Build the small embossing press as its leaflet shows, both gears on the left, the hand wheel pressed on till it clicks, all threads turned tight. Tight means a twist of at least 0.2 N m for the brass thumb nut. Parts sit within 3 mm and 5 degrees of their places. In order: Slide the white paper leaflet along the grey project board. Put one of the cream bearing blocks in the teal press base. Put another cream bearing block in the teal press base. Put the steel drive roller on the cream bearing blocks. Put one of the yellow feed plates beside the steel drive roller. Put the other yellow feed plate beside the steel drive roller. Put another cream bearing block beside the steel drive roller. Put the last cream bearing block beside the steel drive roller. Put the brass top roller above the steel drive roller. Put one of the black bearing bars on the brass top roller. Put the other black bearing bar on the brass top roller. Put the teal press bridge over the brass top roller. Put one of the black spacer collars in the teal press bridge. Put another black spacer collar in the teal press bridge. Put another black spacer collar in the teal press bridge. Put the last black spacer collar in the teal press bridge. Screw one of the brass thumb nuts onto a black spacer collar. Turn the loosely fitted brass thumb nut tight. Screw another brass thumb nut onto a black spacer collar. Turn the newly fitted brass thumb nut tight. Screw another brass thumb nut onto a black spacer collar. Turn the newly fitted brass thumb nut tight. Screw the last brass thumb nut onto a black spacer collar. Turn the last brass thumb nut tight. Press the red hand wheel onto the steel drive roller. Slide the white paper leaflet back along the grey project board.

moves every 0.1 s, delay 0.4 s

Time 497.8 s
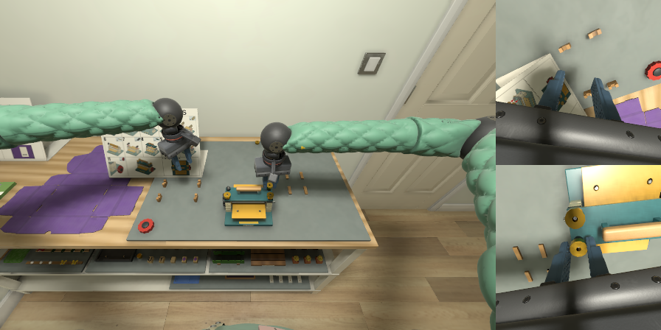C545 R519636358500600500400500498023e644568338 L440627376500600500439500421039e333552313

R502501498500560500500e499515498
R502501498500560500500
R502501498500561500500e499513498
R502501498500559500500
R502501498500561500500
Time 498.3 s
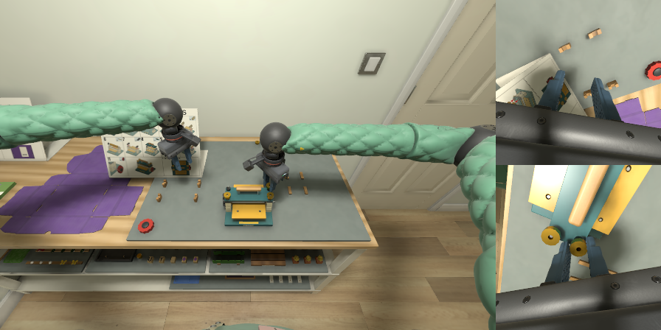C545 R519636359500600500448500585023e643574337 L440627376500600500439500421039e333552313

R502501498500561500500
R502501497500560500500e498514498
R502501497500561500500
R502501497499560500500
R502501497499559500500
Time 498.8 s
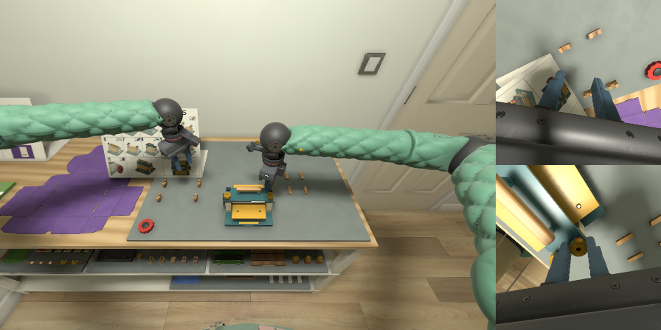C545 R519636359500600500549500587023e643580336 L440627376500600500439500421039e333552313

R501501497499560500500e498515497
R501501497500560500500
R501502497500561500500
R501502497500560501500
R501502497499559501500e498517495 L501499499
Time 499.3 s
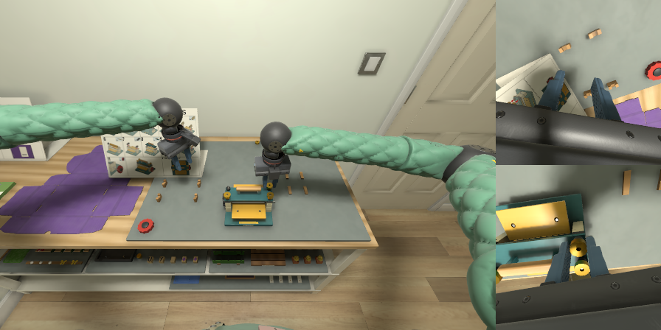C545 R519636359500600501600500500023e643586334 L440627376500600500439500421039e333552313

R501502497499559501500
R501502497500542501500
R500502497500519500500
hold
hold
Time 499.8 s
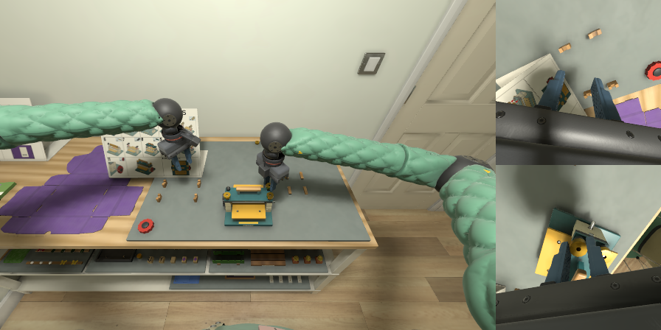C545 R519636359500600500550500413023e642594332 L440627376500600500439500421039e332552313

R501499499500500500500
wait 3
R501499499500496500510
R500500498499477500504
R500501497499456500500
R500501498500444500500
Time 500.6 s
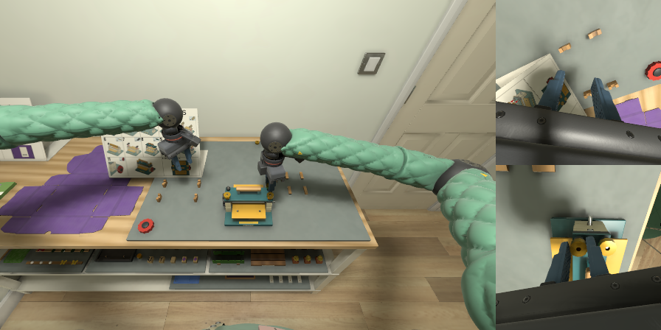C545 R520636359500600501525500403023e641596332 L440627376500600500439500421039e333552313

R501499499500441501500e502485504
R501499499500441501500
R501498499500441500500
R500499498500441500500
R500498499500441500500e501487505
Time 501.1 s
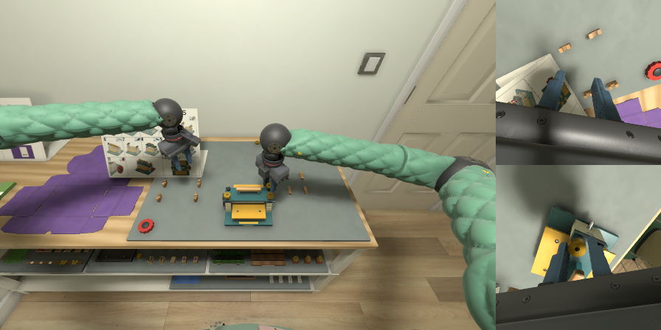C545 R519637358500600500570500429027e642594333 L440627376500600500439500421039e333552313

R501499499500441501500
R501499499500442501500
R501498499500441500500e500488504
R501498499500441500500
R501498499500441500500
